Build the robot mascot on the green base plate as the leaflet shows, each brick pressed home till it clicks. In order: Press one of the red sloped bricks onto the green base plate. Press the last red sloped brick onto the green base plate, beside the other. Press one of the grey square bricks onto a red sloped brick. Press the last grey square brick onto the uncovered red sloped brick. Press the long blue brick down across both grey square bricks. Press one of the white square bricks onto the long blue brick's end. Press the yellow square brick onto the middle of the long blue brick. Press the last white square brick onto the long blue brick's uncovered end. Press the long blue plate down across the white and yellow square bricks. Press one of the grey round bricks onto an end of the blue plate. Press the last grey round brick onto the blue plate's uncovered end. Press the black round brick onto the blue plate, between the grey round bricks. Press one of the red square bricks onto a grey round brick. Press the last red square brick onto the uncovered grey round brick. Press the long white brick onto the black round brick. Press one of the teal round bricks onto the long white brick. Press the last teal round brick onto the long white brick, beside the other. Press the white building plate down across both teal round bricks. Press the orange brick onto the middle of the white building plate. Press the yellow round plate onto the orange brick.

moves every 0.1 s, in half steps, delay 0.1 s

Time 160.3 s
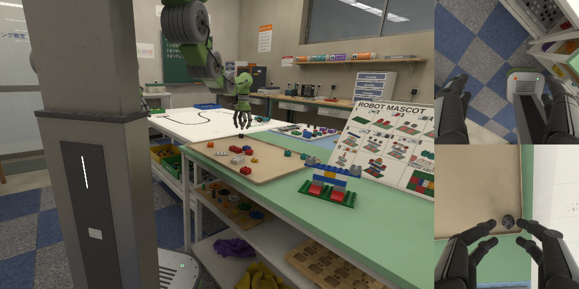C517 R536571576500600499448501585033t519475646i518525647m482524647r482476647e504508506 L393551547500600500596500473126t518574647i518426647m482426647r482574647e380515475

hold
hold
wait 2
R499498496
hold
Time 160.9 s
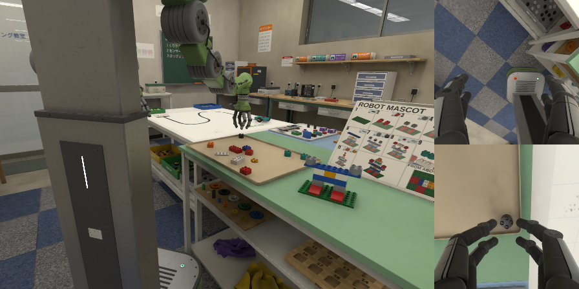C517 R536572577500600500448500585032t519476646i518525647m482524647r482476647e504508506 L393551547500600500596500473126t518574647i518426647m482426647r482574647e380515475

hold
R500496498
hold
R500498498i500499500m500499500r500501500e501508506
R500514498t500502500i500496499m500496499r500504499e501508504
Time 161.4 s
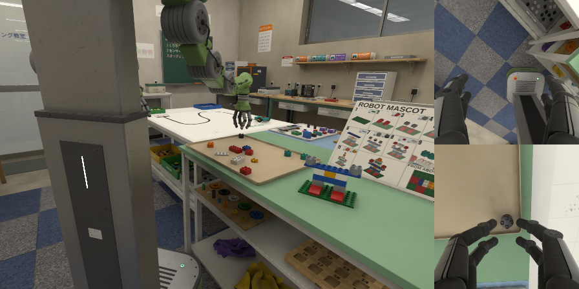C517 R536571576500600500448500585032t519476646i518524647m482524647r482476647e504509506 L393551547500600500596500473126t518574647i518426647m482426647r482574647e380515475

R500536498500498498500t500500501i500499500m500499500r500501500
R500546500t500501499i500497499m500497499r500503499
R498546498500498500500t500501500i500500501m500500501r500500501
R498532498t500505500i500496500m500496500r500504500
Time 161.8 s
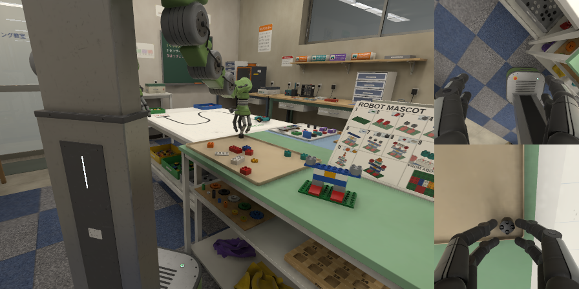C517 R536579577500600500447501585028t519478646i518522646m482522646r482479646e504509506 L393551547500600500596500473126t518574647i518426647m482426647r482574647e380515475

R499522496t500504500i500496500r500504500
R500512498t500504500i500495500m500495500r500505500
Rt500504500i500495500m500495500r500505500
Rt500504500i500495500m500496500r500505500
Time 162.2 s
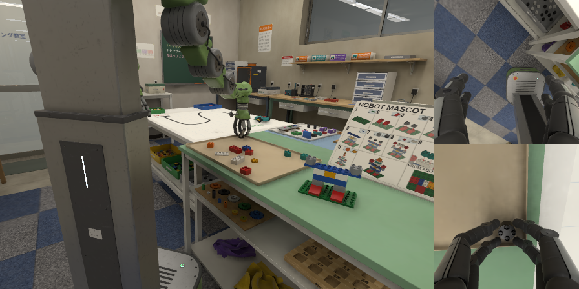C517 R536584577500600500446500584018t519483646i518517647m482517647r482484647e504508507 L393551547500600500596500473126t518574647i518426647m482426647r482574647e380515475

Rt500504500i500495500m500495500r500505500
Rt500504500i500495500m500495500r500505500
Rt500504500i500498500m500495500r500505500
Rt500501500i500498499m500498499r500502499
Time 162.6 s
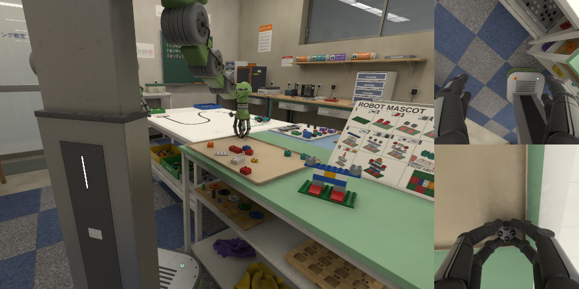C517 R536584577500600500446500584011t519487647i518514647m482513647r482487647e504509507 L393551547500600500596500473126t518574647i518426647m482426647r482574647e380515475

R499500496t500504498i500492497m500494497r500507497
Rt500507497i500487495m500489495r500511495
Rt500509496i500486494m500487495r500513494
hold
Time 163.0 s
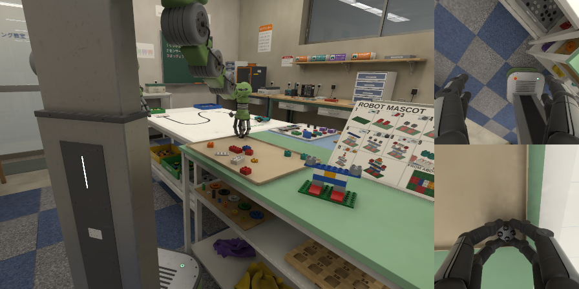C517 R536584577500600500446500584007t519488646i518511646m482510646r482489646e504509507 L393551547500600500596500473126t518574647i518426647m482426647r482574647e380515475

R497498496m500490496
Rt499507497
hold
hold
R499478496
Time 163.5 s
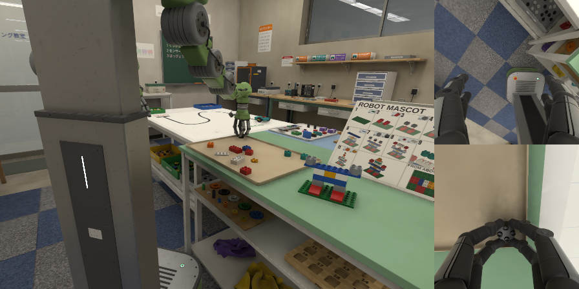C517 R536584576500600500446500584006t519489646i518511646m482510646r482490646e504509507 L393551547500600500596500473126t518574647i518426647m482426647r482574647e380515475

R501458494
R506440478500502500500
R511432455498504500500
R525438421498506500500
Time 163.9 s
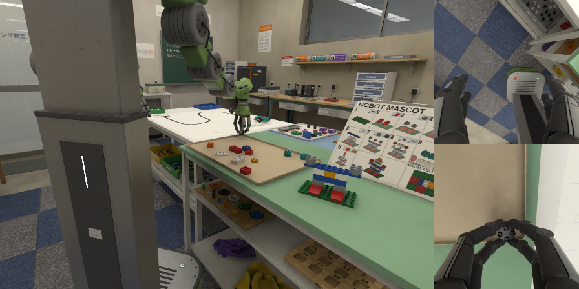C517 R537575574500600500447500585006t519489646i518511646m482510646r482490646e504514502 L393551547500600500596500473126t518574647i518426647m482426647r482574647e380515475

R535454393498508500500
R540468375498510500500
R541472371498510500500
R541476371498510500500
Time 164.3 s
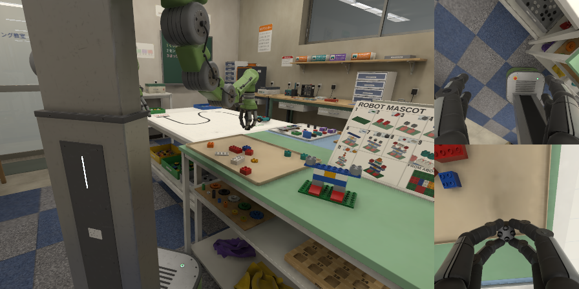C517 R543566555501600501452500587006t519489646i518511646m482510646r482490646e504521490 L393551547500600500596500473126t518574647i518426647m482426647r482574647e380515475

R541480373496510501500
R541480373496508501500
R543480373496508501500
R543480371496510501500
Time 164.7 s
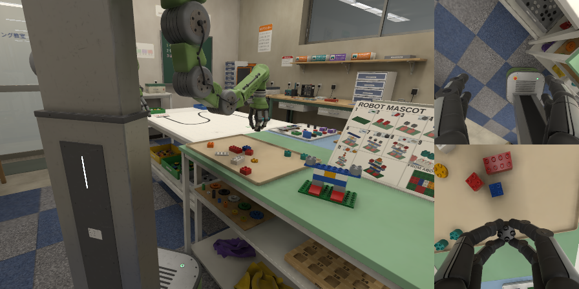C517 R552561529501600501457499590006t519489646i518511646m482510646r482490646e503525474 L393551547500600500596500473126t518574647i518426647m482426647r482574647e380515475

R543480371496510501500
R543482371498508500500
R542484369498508500500
R543484371496510501500
